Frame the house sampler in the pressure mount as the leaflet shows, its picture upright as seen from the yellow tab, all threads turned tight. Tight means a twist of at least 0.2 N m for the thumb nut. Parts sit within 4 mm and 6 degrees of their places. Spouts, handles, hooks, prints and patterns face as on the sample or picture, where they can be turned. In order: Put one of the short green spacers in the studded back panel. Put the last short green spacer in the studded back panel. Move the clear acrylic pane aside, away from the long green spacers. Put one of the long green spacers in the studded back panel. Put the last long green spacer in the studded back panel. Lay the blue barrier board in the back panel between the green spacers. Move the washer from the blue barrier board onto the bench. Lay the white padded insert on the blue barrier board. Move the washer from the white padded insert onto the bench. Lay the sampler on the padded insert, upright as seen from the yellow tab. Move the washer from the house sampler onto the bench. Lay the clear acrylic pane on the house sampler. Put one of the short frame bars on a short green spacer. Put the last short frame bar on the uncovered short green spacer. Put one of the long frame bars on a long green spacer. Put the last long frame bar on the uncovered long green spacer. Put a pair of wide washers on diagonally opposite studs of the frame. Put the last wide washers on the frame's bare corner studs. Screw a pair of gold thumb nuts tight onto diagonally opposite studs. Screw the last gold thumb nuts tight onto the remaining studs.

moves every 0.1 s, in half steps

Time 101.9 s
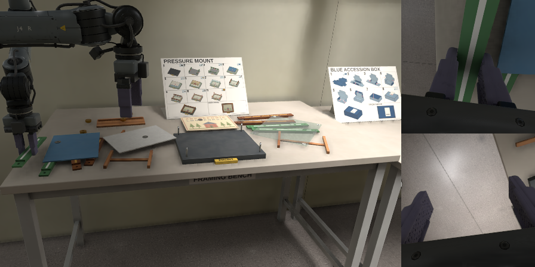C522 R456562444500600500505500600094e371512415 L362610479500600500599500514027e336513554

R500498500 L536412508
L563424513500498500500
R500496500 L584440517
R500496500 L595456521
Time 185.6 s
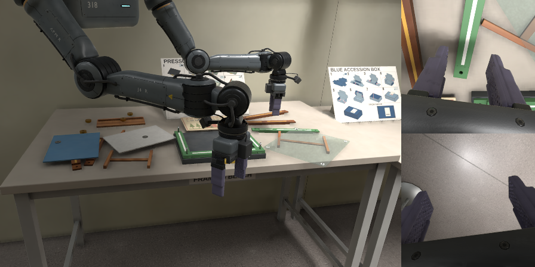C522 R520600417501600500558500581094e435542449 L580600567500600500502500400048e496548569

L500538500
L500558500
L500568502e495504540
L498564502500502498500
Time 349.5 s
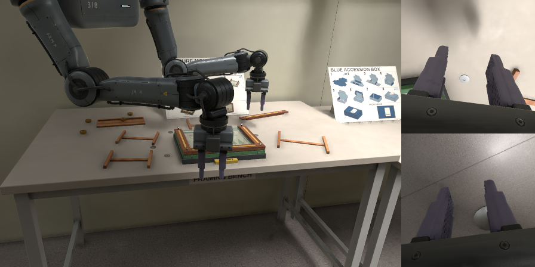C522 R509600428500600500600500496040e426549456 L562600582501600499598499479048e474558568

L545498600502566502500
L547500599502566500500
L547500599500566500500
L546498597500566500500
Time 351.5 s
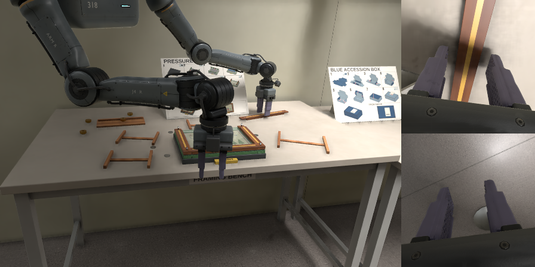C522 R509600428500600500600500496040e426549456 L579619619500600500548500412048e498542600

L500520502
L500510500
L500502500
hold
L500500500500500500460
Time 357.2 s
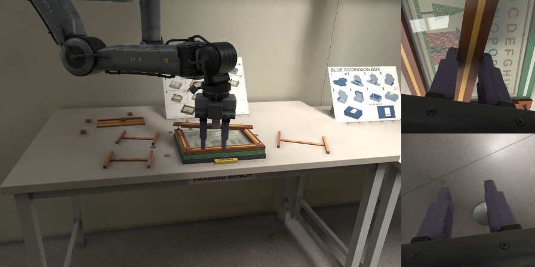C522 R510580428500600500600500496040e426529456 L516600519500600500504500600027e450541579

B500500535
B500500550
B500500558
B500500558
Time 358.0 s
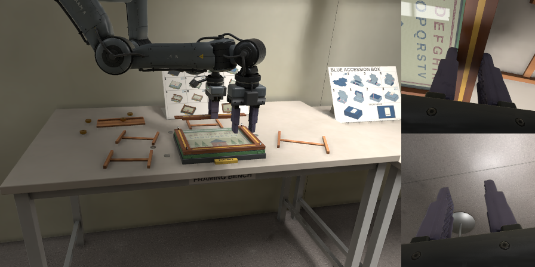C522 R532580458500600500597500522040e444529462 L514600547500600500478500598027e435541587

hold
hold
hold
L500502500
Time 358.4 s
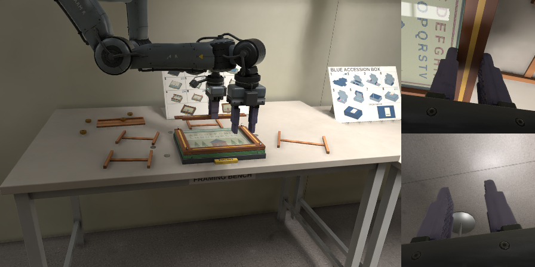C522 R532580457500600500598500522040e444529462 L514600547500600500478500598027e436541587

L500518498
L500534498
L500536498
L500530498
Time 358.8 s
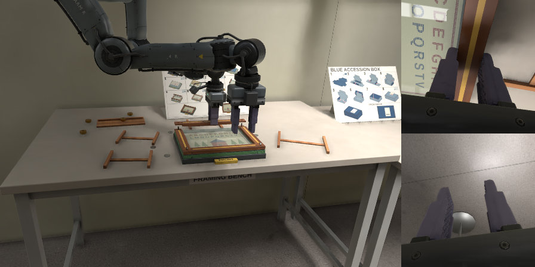C522 R532580457500600500598500522040e444529462 L514607546499600500478500598027e435541584

L502526500
L502522500
L500512498
hold
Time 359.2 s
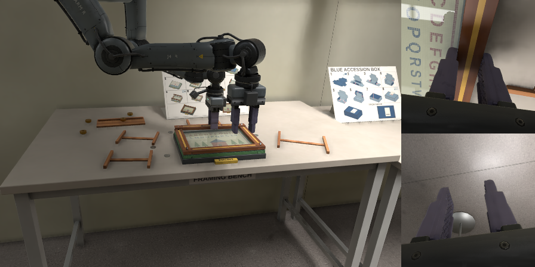C522 R532580457500600500598500522040e444529462 L514610546499600500479500598027e435541581

hold
L500494498512500500500
L498488498522500500500
L498494498514500501500
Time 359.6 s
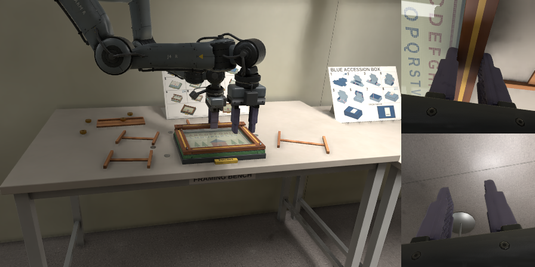C522 R532580457500600500598500522040e444529462 L514609546499599510479490597027e441541587

L500502498504500501500
L500504498
L502502498
L504502499
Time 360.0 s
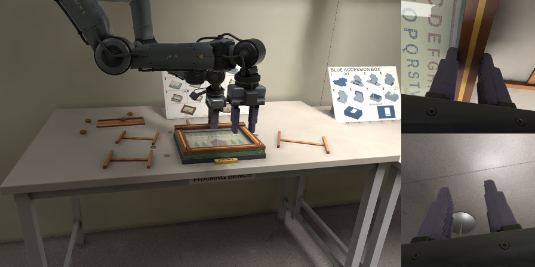C522 R532580457500600500598500522040e444529462 L514610546499599511479489597027e442541588

L504502499496500499500
L502504498487500496500
L498508498481500495500
L498508500487498498500
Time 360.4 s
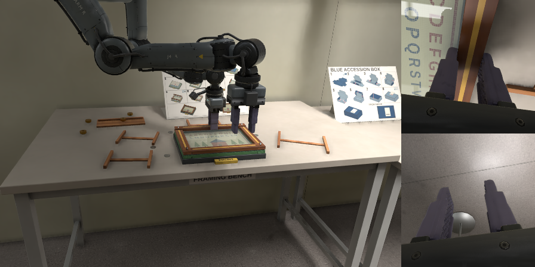C522 R532580457500600500598500522040e444529462 L514611546501600501479499598027e435541583

L500502500496498499500
hold
L500500500
L500500500
L500496500
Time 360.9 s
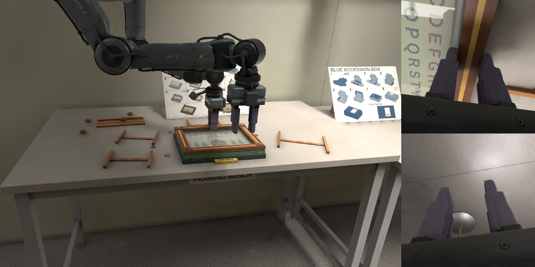C522 R532580457500600500598500522040e444529462 L514611546501600500478500598027e434541581

L500494502
L500500502
L500506500
L500506500
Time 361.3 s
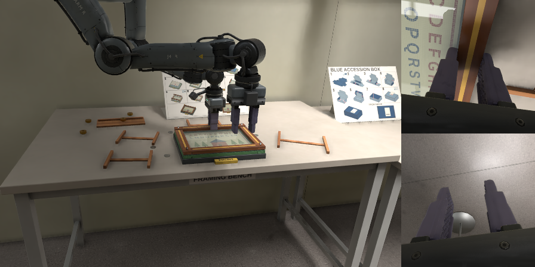C522 R532580457500600500598500522040e444529462 L514611546501600500478500598027e434541581

hold
hold
L500500500500500500513
hold
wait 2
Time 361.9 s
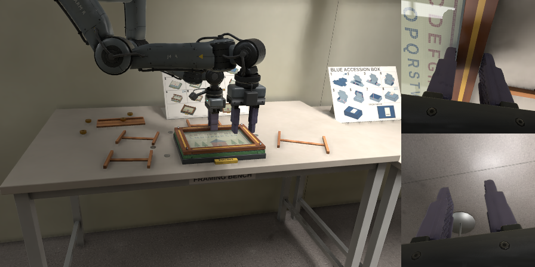C522 R532580457500600500598500522040e444529462 L514612546501600500478500598038e434541581

hold
hold
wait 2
R484506511500500500503 L500490502
R466512525 L498476500
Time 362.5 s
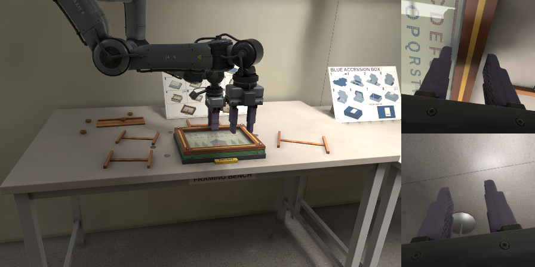C522 R531580458500600500598500522040e443530462 L515611546501600500478500598040e434541582

R446520538 L492462503
R432524551 L485452505500500500503
R423526557 L461460511
R421526557 L438476515500500502500
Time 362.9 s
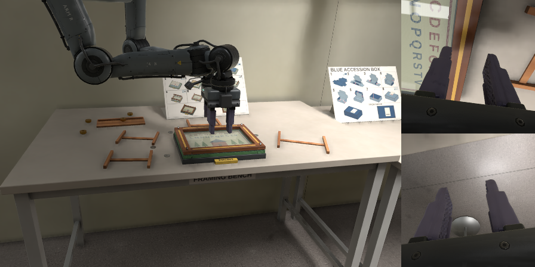C522 R514586470500600500598500522043e429536462 L508601548501600500478500598042e432541589

R421528557 L426490518
R423528557 L426496518
R423526557 L426500518
R423526557 L426500518
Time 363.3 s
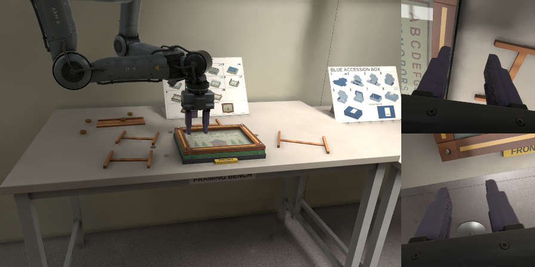C522 R497592483500600500598500522043e414540461 L491600552501600500478500598043e420538599

R423526555 L426500520
R425526555 L428500519500502502500
R425526556500502500500 L432500517
R428524552 L438500515
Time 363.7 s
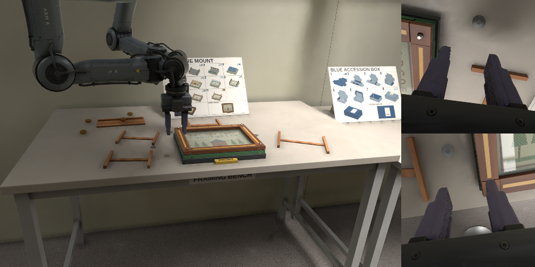C522 R481597494500600500598500521043e402541459 L477600555500600500479500598043e409532609

R444518541 L454502513
R464512527 L471502507
R486506513 L490500502
R496502503
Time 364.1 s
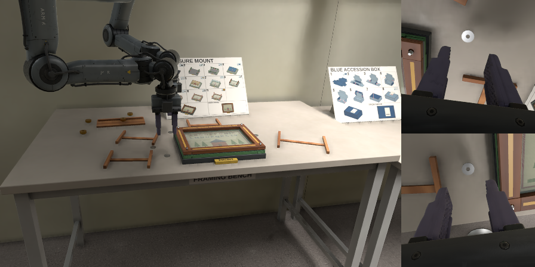C522 R472600500500600500598500521043e397541458 L470600557500600500479500598043e405529613

L500500500
hold
R500504500 L500502500
R500518500 L500518500
R502536500 L500538500
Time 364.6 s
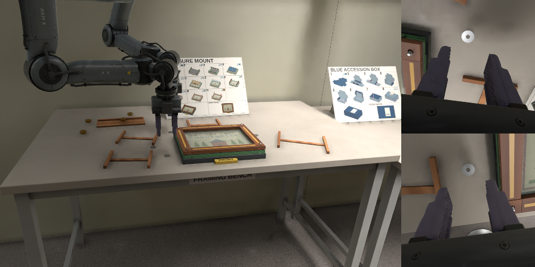C522 R473602500500600500598500521043e397541460 L470602557500600500479500598043e403529611

R502558502 L502558500
R500574502 L502572502
R498568502 L500568500
R498552500 L498552500
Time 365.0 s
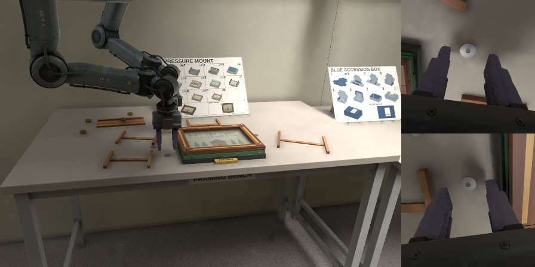C522 R472616500499600500598500521043e393541472 L470616557499600500479499598043e397530596

R502534500 L502534500
R500522500 L502522500498500500500e493500471
R500510500 L500510500e494498479
R500502500 Le497500494
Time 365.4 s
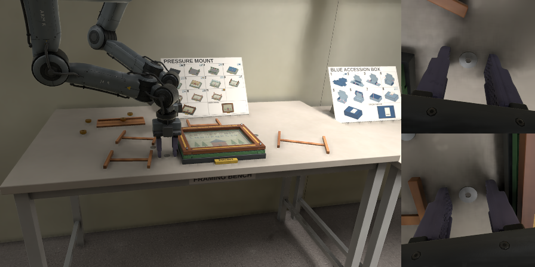C522 R473621500500600500598500521043e393540476 L470621557499600500479500598043e396530590

hold
R500502500500500500477 L498502500500498500477
hold
L498502500500500500500
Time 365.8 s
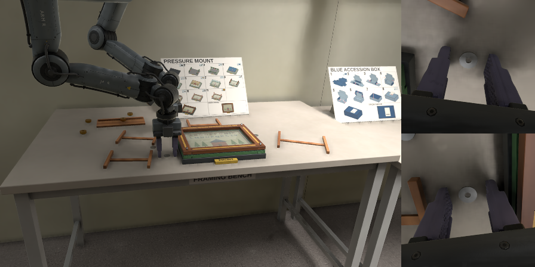C522 R473621500500600500598500521043e393540476 L471621557500600500478500598040e396530591

hold
R498502500
hold
R498502500500500500490 L498502500500500500490
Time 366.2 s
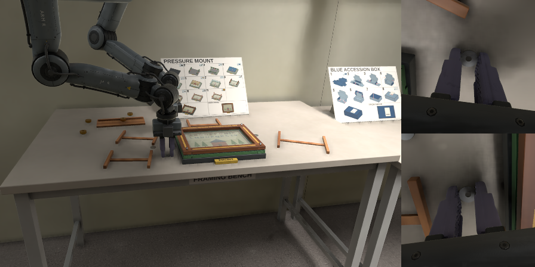C522 R473621500500600500598500521020e393540476 L470621557500600500478500598020e396530591

R498502500500500500490 L498502500500500500490
R498502500500500500490 L498502500500500500490
hold
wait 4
R500492500 L500484500
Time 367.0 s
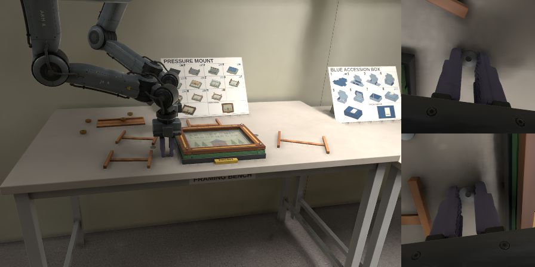C522 R472621500500600500598500521019e393540476 L470621557500600500478500598020e396530591

R500478500 L500464500
R502456500 L502438502500502500500
R502442500500498500500 L508420501500506500500
R506432499500492502500 L534424496500524502500
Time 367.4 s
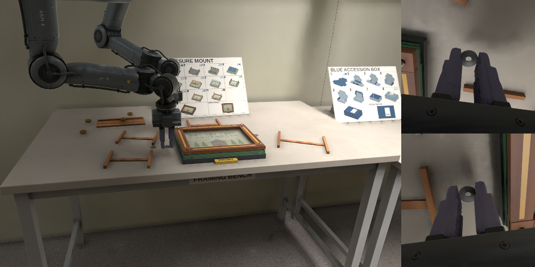C522 R473611500500600500597500523019e393541470 L472606557500600500483500599020e399529602

R509428494500484502500 L562440493500544502500
R518444489500468500500 L584464491500556500500
R523468483500454500500 L588486490500562500500
R526486485500450502500 L590498492500564500500
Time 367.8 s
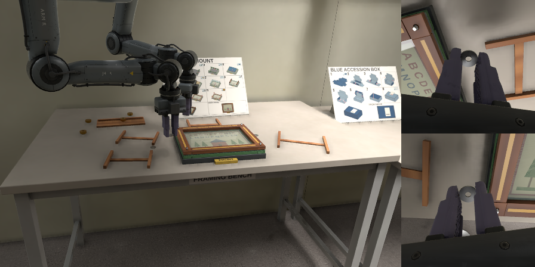C522 R476601498500600500590500544019e398541460 L487600556500600500521500598020e412535602

R528494485500448500500 L594500491500566500500
R528500485500448500500 L594500491500566500500
R527502483500450500500 L590500492500564500500
R528500485500450500500 L590500492500564498500
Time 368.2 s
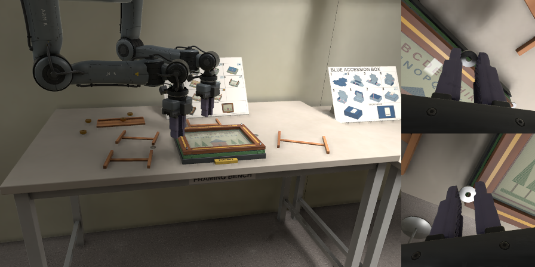C522 R483600494500600500562500579019e400541463 L511600554499600500571500571020e426540589

R528500485500450500500 L592498491500566498500
R528500485500448500500 L592498491500566500500
R526500485500450500500 L590500494500564500500
R524500485500452500500 L588500492500562500500
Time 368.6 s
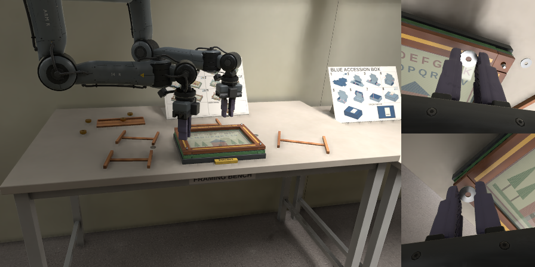C522 R489600491500600500527500596019e403541465 L531600552499600500596501528020e443541581

R522500486500458500500 L584500491500560498500
R518500489500468500500 L566498494500546498500
R511500494500480500500 L542498496500530500500
R504500497500490500500 L520500498500516500500
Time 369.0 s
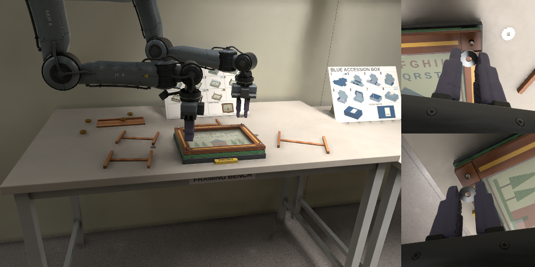C522 R493600489500600500505500600019e405541466 L544600551500600500600500496020e458539578

hold
hold
hold
R494516501 L501516504
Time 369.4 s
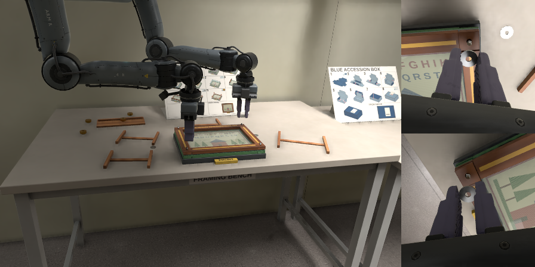C522 R493600489500600500505500600019e405541466 L544600551500600500600500496020e459539578

R488530502 L501532508
R488532502 L499532508
R494524499 L499524506
R498518498 L500518502
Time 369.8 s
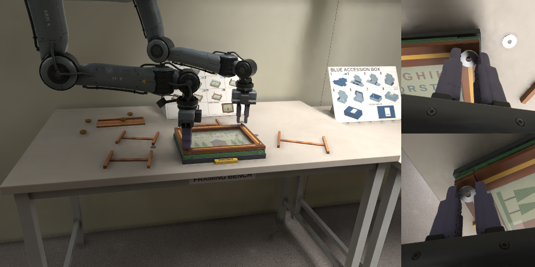C522 R490607489500600500505500600019e404541466 L544607552500600500600500496020e459539579

R500514500 L500514500
L500508500
R500504500
hold
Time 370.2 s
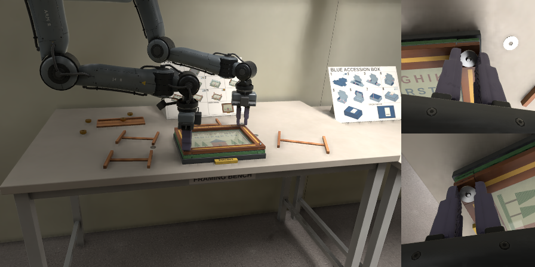C522 R490608489500600500505500600019e404541467 L544608552500600500600500496020e460538579

hold
R500504500 L500506500
R500508500500500500514 L500510500500500500514
R500506500
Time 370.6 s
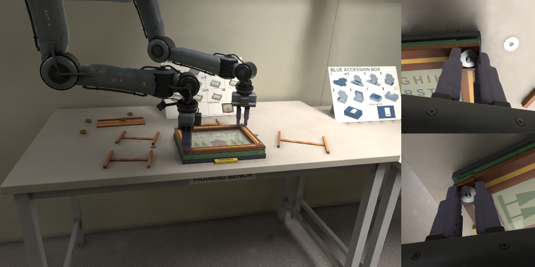C522 R490609489500600500505500600019e404541467 L544609552500600500600500496020e460538579

hold
hold
hold
hold
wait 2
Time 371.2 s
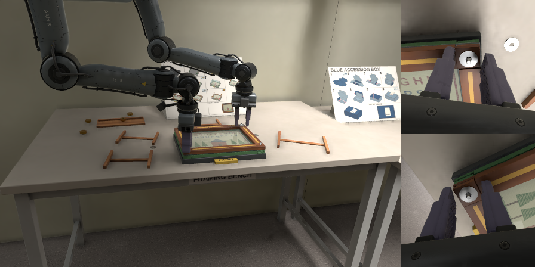C522 R490609489500600500505500600033e404541467 L544609552500600500600500496034e460538580

R500482500 L500494500
R496466503500502500508 L500488500
R481460516500520500500 L500482500
R463462531500542500500 L500476500
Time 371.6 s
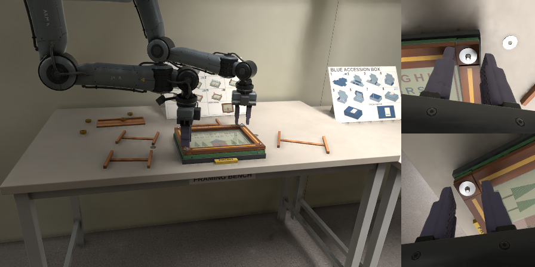C522 R490604489500600500508500600033e402541466 L544608552500600500600500496034e459539579

R449476542500556500500 L504472501500504500500
R446492547500562500500 L514470501500508500508
R444498549500566500500 L531476504500514500500
R444500551500566500500 L542484507500518500500
